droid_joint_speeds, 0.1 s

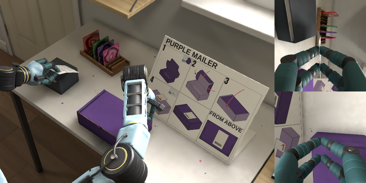R joints 119 29 -112 72 -73 80 38, 605 -174 123, 24 0 -97, -97 -1 -24, 0, tips 19 -5 131, 19 7 131, -19 7 131, -19 -5 132. L joints 124 64 -111 135 -135 71 83, 534 211 160, 88 4 -47, 47 2 88, 0, tips 19 4 130, 19 -6 130, -19 -5 131, -19 5 131. Torso joints 454. Base. Camera -66 -676 1061, 55 45 -70, 63 -78 0

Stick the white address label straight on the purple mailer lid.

[0.00, 0.00, 0.00, 0.01, 0.00, 0.00, 0.00, 1.00, 0.000, 0.000, 0.000, 0.000, 0.000, 0.000, 0.000, 0.000, 0.000, 0.000, 0.000, 0.000, -0.06, -1.07, 0.20, -0.35, 0.20, 0.39, 0.57, 1.00, 0.000, 0.000, 0.000, 0.000, 0.000, 0.000, 0.000, 0.000, 0.000, 0.000, 0.000, 0.000, 0.001, 0.000, 0.000, 0.00]
